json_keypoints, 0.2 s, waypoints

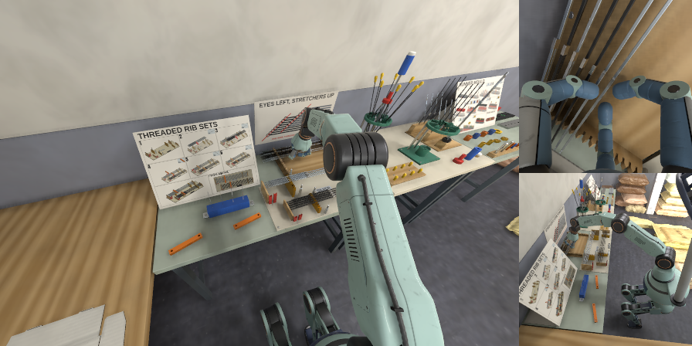R 693 -207 21, 30 0 -95, -95 -2 -30, 19, tips 0 -17 133, 15 9 132, -15 9 132. Base. Head -18 45. Camera 86 185 586, 67 -22 -71, -31 -95 0
{"arm": {"points": [657.0, -207.2, 135.7, 711.3, -206.8, 26.9, 674.0, -207.4, 15.3], "thumb": [0.0, -17.2, 132.5], "index": [15.2, 9.0, 132.3], "middle": [-15.4, 8.7, 132.1]}, "base": [0.0, 0.0, 0.000], "head": [-0.314, 0.785]}

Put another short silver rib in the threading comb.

{"arm": {"points": [655.6, -208.0, 130.7, 710.3, -207.6, 22.1, 673.2, -208.3, 10.4], "thumb": [0.0, -17.6, 132.1], "index": [15.0, 9.0, 132.4], "middle": [-15.3, 8.6, 132.2]}, "base": [0.1, 0.0, 0.000], "head": [-0.313, 0.785]}
